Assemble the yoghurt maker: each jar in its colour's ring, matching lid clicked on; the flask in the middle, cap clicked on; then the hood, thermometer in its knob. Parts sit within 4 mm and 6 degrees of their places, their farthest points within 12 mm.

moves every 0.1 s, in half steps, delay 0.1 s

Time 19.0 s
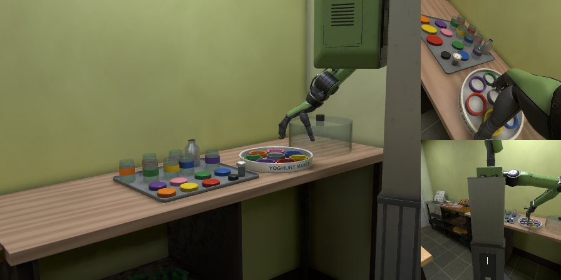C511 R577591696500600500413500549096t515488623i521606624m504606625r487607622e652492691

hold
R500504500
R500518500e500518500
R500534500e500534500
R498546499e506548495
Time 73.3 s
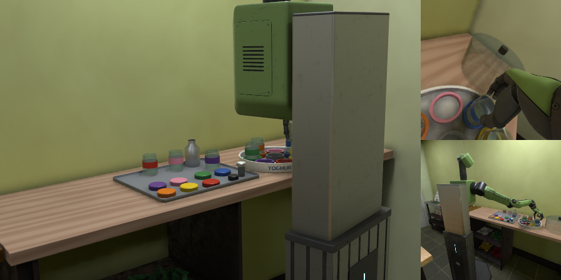C511 R579596731500600500574500567044t516516624i524576625m506575625r490543556e572540641

R498520499500496500500
R500512500
R500502500501498498500
hold
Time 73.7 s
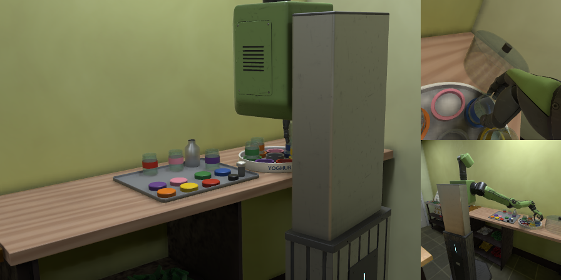C511 R578600731500600500572500569044t516516624i524576625m506575625r490543556e572541640

R500500500500500500500
hold
hold
R498498499t501517497i499491499m500493498
Rt500506500i500497500m500497500
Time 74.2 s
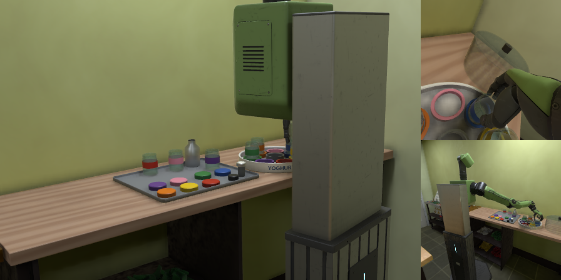C511 R578600731500600500572500569044t516516624i524576625m506575625r490543556e572540641

Rt500499500i500501500m500501500
R500494500t500498500i500502500m500502500
R498472499500506500500t500497500i500503500m500503500
R493446497500510500500t500496500i500504500m500504500
R480440491500508500500i500505500m500505500r500498504
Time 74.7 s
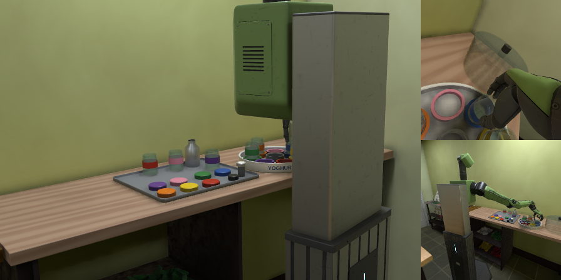C511 R578597731500600500573500568049t516514625i524578626m506578626r490543556e572540641

R463450485t499498500r500499505
R441472476498494499500r500499505
R419492470498486499500r500499506
R404502463498476499500r500499505
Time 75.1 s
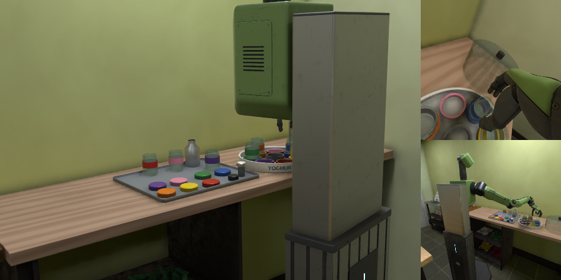C511 R571587728500600500575500566057t515511625i524583626m506583626r490542560e573542640

R398502463498470499500r500499504
R398502463498466499500
R402504464500464500500
R405504466500462500500
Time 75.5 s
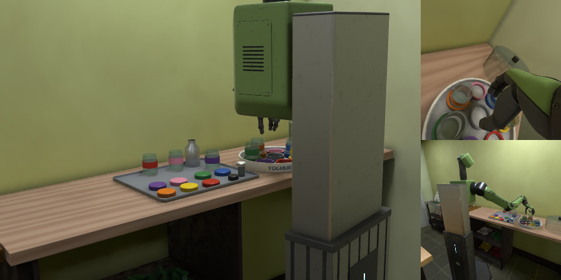C511 R547587719501600499556500583057t515511625i524583626m506583626r490540566e569552634

R409502468499462502500
R411502469499464502500
R409504468499462502500
R409504468500462500500
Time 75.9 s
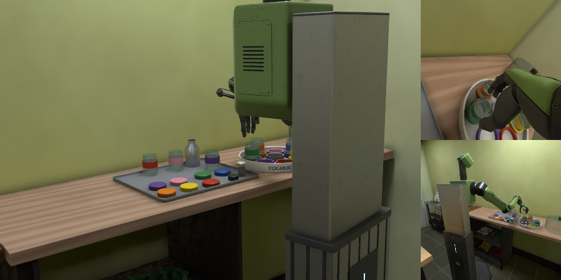C511 R528588712501600500531500595057t515511625i524583626m506583626r490540566e563557630

R411504469500462500500
R409504468499464502500
R411506469501464503500
R424510473502470501500
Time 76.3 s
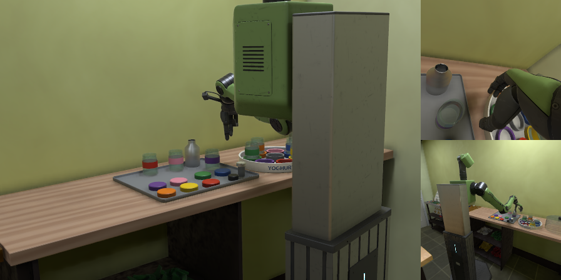C511 R512589706501600500507500600057t515511625i524583626m506583626r490540566e556560627

R444512478500478500500
R468508487500488500500
hold
hold
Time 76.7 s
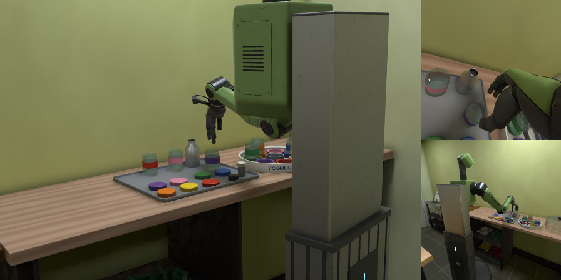C511 R499590701500600500489500599057t515511625i524583626m506583626r490540566e550562623

hold
R498526499500498500500
R496552498500496500500
R499556497500496500500
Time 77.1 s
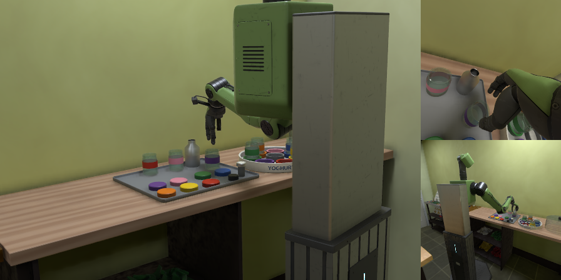C511 R499592701500600500489500599057t515511625i524583626m506583626r490540566e550563623

R500542500500496500500
R500524500
hold
hold
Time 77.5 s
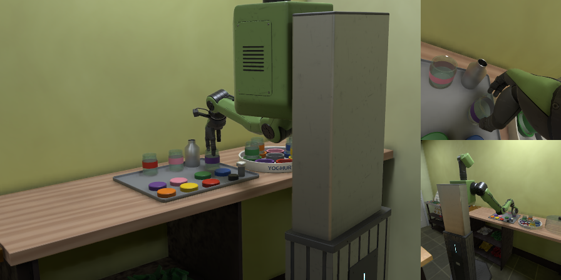C511 R499602701500600500486500599057t515511625i524583626m506583626r490540566e551565621

hold
Rt500505500i500495500m500495500
hold
Rm500495500
Rt500504500i500495500m500494500
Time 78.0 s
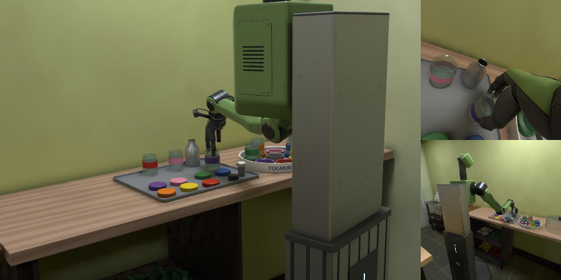C511 R499602701500600500486500599051t515514625i524579626m506579626r490540566e551565621

Rt500504500i500494500
Rt500499500m500500499
Rt500505499i499498499m500498499
Rt501514498i499495499m500494498r500500498
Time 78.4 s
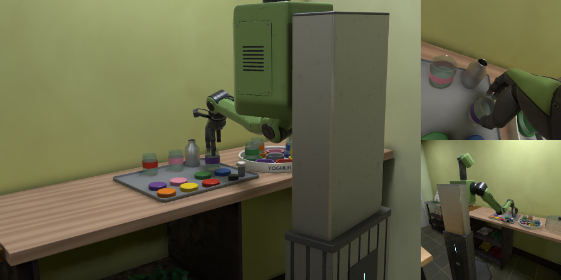C511 R499602701500600500486500599047t515514625i524575626m506576626r490540566e551565621

Rt502523495i499491498m500490497r500500497
Rt502523495i499489498m500489497
R501488498500502500500i499488498m500488497r500500497
R504468500500504500500r500500497
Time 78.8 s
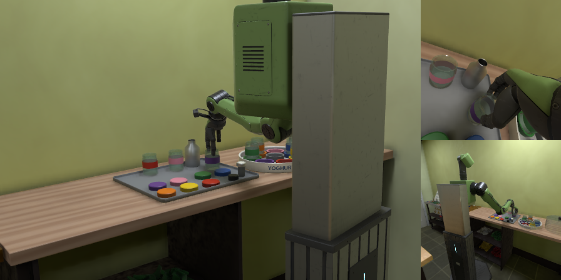C511 R499602701500600500486500599044t515517624i524576625m506576625r490540563e551565621

R520454501500512500500
R540450499500520500500r500501497
R560458500500528500500
R575472500500534500500
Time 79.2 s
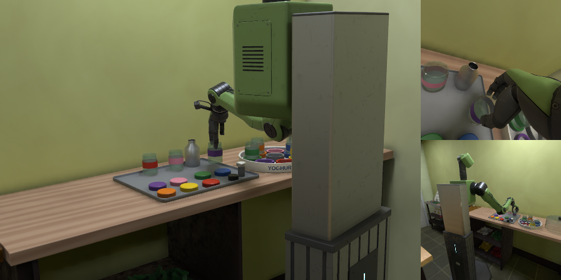C511 R503594701500600500495500600043t515517624i524575625m506575625r490541560e553564623

R581484501500538500500r500501498
R580494500500540500500
R577498501500538500500
R572500501498538499500r500501498
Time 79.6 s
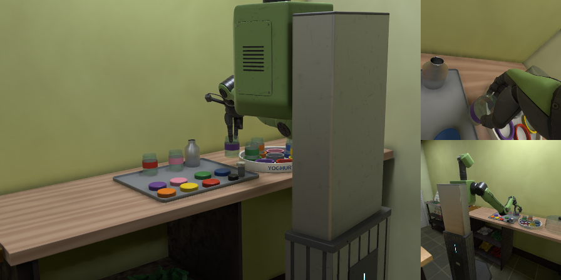C511 R522590701499600500525500597043t515517624i524575625m506575625r490542557e566563625

R571500500498538499500
R567502499500538500500
R564502500500538500500
R562504501500538500500
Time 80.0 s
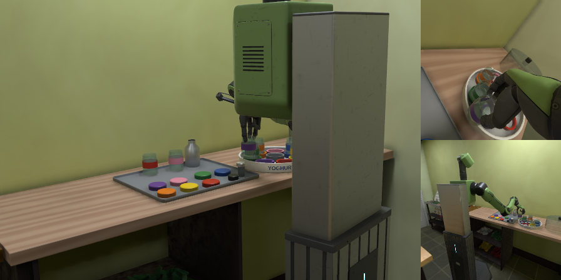C511 R535591701499600500549501587043t515517624i524575625m506575625r490543555e572561626

R553506501501534498500
R540508499500526500500
R527506499500516500500
R514504498498508499500
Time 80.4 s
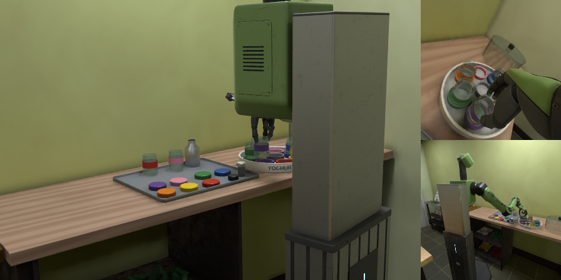C511 R546592702499600500569500573043t515517624i524575625m506575625r490543555e576559627

hold
R498498499500500500500
hold
hold
hold
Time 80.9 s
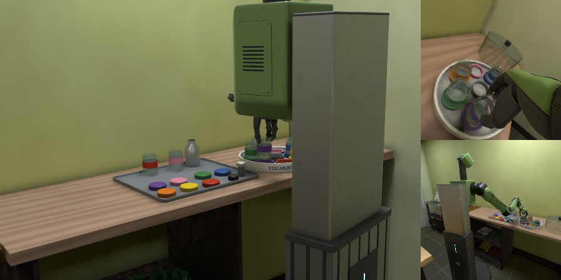C511 R548593701500600500571500570043t515517624i524575625m506575625r490543555e576559627

R498498499
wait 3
R499508497500498500500
R499516497500496500500
R501522498500496500500
R501522498500496500500
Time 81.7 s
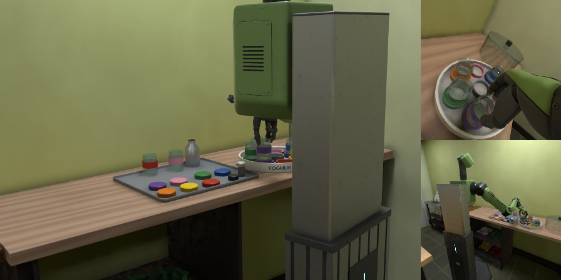C511 R547594701500600500570500571043t515517624i524575625m506575625r490543555e576560626

R501522498500494500500
R500518500502494501500
R498510499
hold
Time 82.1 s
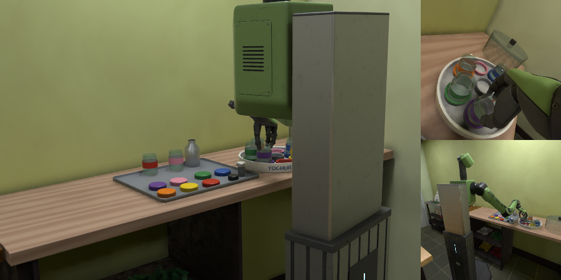C511 R548599701500600500567500574043t515517624i524575625m506575625r490543555e577561624

R500500500
R500500500
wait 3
R500502500
hold
hold
Rt500511499i499494499m500494499
R500500500t500499500i500499500m500499500
Rt500499500i500502500m500501500
R500496500t500498500i500503500m500503500
R498474499498504499500t500497500i500504500m500504500
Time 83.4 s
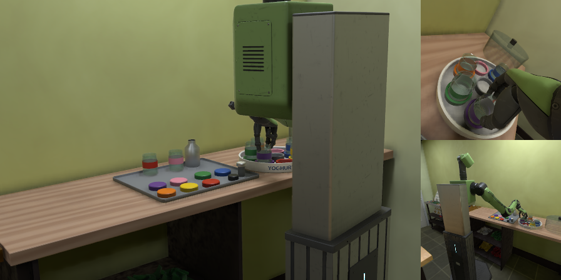C511 R548599701500600500567500574047t515514624i524576625m506576625r490543555e577561624

R495452496500508500500t500493500i500508500m500509500r500499503
R486446487500504500500i500508500r500498506
R476454480500494500500t500496500r500498508
R467476471498484499500i499502500r500498506
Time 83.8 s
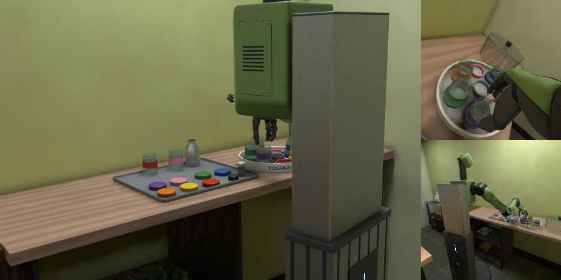C511 R546592700500600500570500572060t515509624i524584626m506584625r490542558e577560626

R461498466498476499500m500501500r500499504
R456510461498470499500r500500503
R455510461500466500500
R452512457500464500500
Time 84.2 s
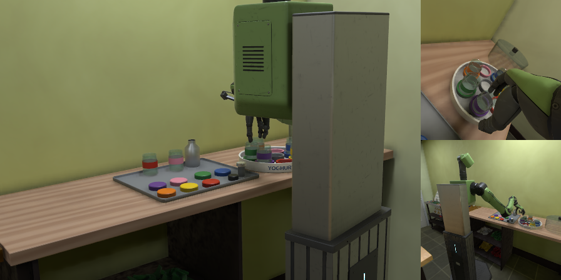C511 R539589693500600500557500582064t515507624i524586625m506586625r490540565e576563623

R451512459500464500500
R451512459498464499500
R451512459498464499500
R451512459500464500500
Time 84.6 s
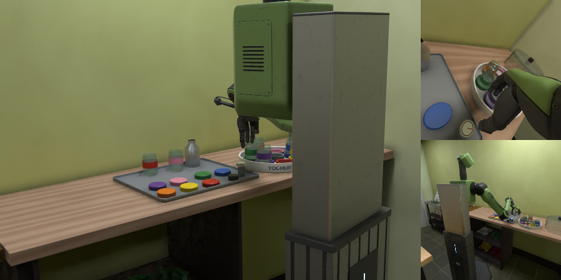C511 R529592684501600499533500595064t515507624i524586625m506586625r490540566e576568617

R451512459500464500500
R450512456500464500500
R448514455499464502500
R446512455499464502500
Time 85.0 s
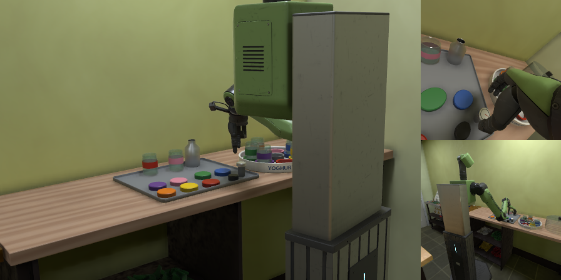C511 R519594675501600499506501600064t515507624i524586625m506586625r490540566e574573611

R447512453500464500500
R445514452500464500500
R445514452500464500500
R442514450499464502500
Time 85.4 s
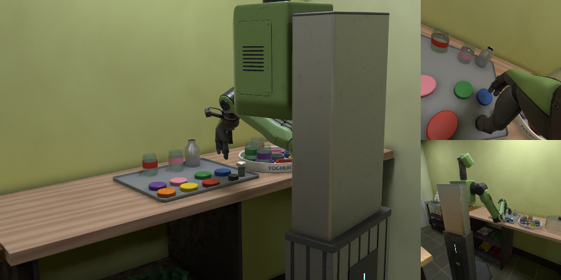C511 R506597664501600500475500597064t515507624i524586625m506586625r490540566e567579601

R441516447499466502500
R439516447499464502500
R440518445500464500500
R438520444500464500500
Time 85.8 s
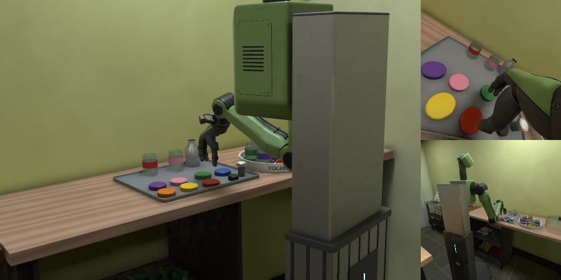C511 R494600653500600500451500587064t515507624i524586625m506586625r490540566e559583591

R438520444500466500500
R445520452499472502500
R458518462499480502500
R478512481500488500500
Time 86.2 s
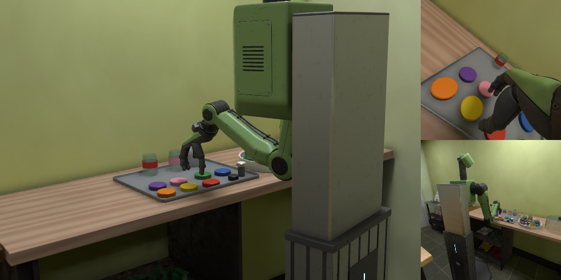C511 R483604643500600500433500574064t515507624i524586625m506586625r490540566e552584584

R493504492500496500500
hold
hold
R500524500
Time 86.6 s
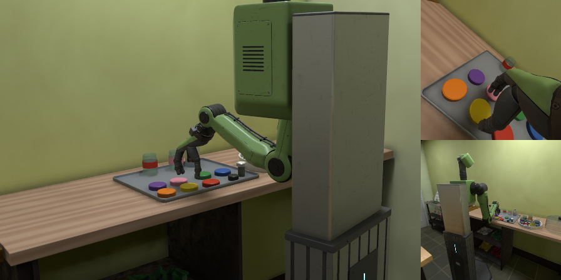C511 R480606641500600500429500571064t515507624i524586625m506586625r490540566e550584581

R500548500
R501552498
R500540500
R500522500
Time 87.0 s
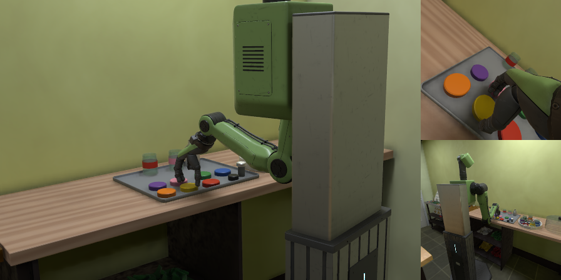C511 R480613641500600500429500571064t515507624i524586626m506586625r490540566e552585579

hold
hold
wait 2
Rt500505500i500496500m500496500
Ri500495500m500495500
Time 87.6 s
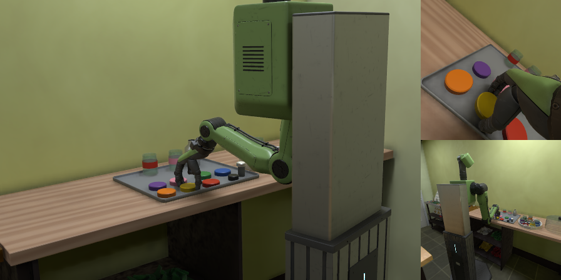C511 R480616641500600500429500571063t515507624i524586626m506586625r490540566e553585579

Rt500505500m500495500
Rt499500500i500495500m500495500
Rt500501500i500499500m500499500
Rt500509500i500497500m500497500r500500499
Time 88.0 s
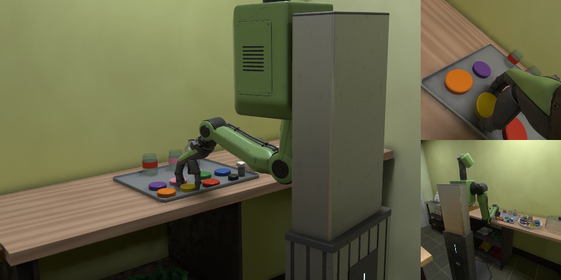C511 R480616641500600500429500571056t515510624i524581626m506581625r490540566e553585579

Rt501519498i500494499m500494498r500500497
Rt502524497i499490499m500490498
R500496500r500500497
R505482504500502500500t502523496i499488498m500488497r500500497
